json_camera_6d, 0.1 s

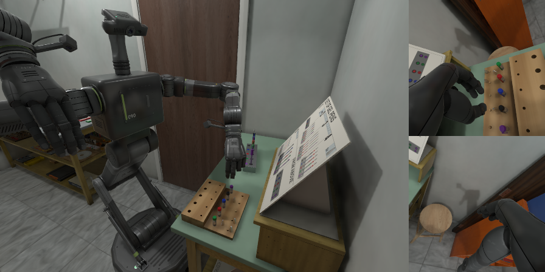R -274 2 374, 2 91 42, 79 24 -56, 96, tips 15 -12 123, 21 106 124, 4 106 125, -13 107 122, -28 104 102. L 98 143 733, 2 92 39, 3 -40 92, 15, tips 15 -32 124, 23 -62 125, 7 -62 125, -10 -40 66, -22 -39 60. Base. Camera 589, -2 -91 -42
{"right": {"position": [-0.274, 0.002, 0.374], "rotation": [0.606, -0.348, 0.715, 0.795, 0.241, -0.557], "gripper": 0.096, "thumb": [0.015, -0.012, 0.123], "index": [0.021, 0.106, 0.124], "middle": [0.004, 0.106, 0.125], "ring": [-0.013, 0.107, 0.122], "little": [-0.028, 0.104, 0.102]}, "left": {"position": [0.098, 0.143, 0.733], "rotation": [-0.999, 0.005, 0.039, 0.034, -0.395, 0.918], "gripper": 0.015, "thumb": [0.015, -0.032, 0.124], "index": [0.023, -0.062, 0.125], "middle": [0.007, -0.062, 0.125], "ring": [-0.010, -0.040, 0.066], "little": [-0.022, -0.039, 0.060]}, "base": [0.000, 0.000, 0.000]}

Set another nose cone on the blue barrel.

{"right": {"position": [-0.274, 0.002, 0.374], "rotation": [0.606, -0.348, 0.715, 0.795, 0.241, -0.557], "gripper": 0.096, "thumb": [0.015, -0.012, 0.123], "index": [0.021, 0.106, 0.124], "middle": [0.004, 0.106, 0.125], "ring": [-0.013, 0.107, 0.122], "little": [-0.028, 0.104, 0.102]}, "left": {"position": [0.081, 0.182, 0.692], "rotation": [-0.984, -0.054, 0.169, 0.176, -0.390, 0.904], "gripper": 0.016, "thumb": [0.014, -0.032, 0.124], "index": [0.023, -0.063, 0.126], "middle": [0.007, -0.062, 0.125], "ring": [-0.010, -0.041, 0.066], "little": [-0.022, -0.039, 0.060]}, "base": [0.000, 0.000, 0.000]}
